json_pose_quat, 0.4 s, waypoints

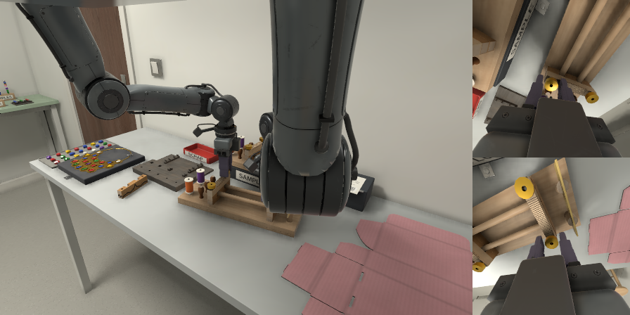R 393 -53 93, 1 0 -100, -2 -100 0, 33. L 450 152 92, -1 0 -100, -92 -40 1, 33. Base. Camera -168 -340 503, 73 53 -42, 59 -81 1
{"right": {"position": [0.393, -0.053, 0.093], "rotation": [0.002, 1.000, -0.008, 0.003], "gripper": 0.033}, "left": {"position": [0.450, 0.152, 0.092], "rotation": [0.003, 0.835, -0.550, -0.002], "gripper": 0.033}, "base": [0.000, 0.000, 0.000]}

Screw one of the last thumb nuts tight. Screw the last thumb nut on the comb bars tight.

{"right": {"position": [0.392, -0.053, 0.093], "rotation": [0.001, 0.905, 0.426, 0.002]}, "left": {"rotation": [-0.001, 0.990, -0.138, -0.001]}}
